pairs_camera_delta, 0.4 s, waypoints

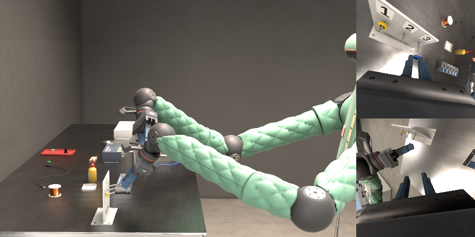R -119 98 1712, 2 82 -58, -50 51 70, 32. L -170 208 1583, -57 72 39, -11 -54 83, 15. Camera 555, 1 -99 -15

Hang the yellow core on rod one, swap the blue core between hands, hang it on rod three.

R: position x=+0 y=+0 z=+0 | L: position x=-10 y=+2 z=+1 rotation rx=+0.1 ry=-0.5 rz=-0.1 grip=-15
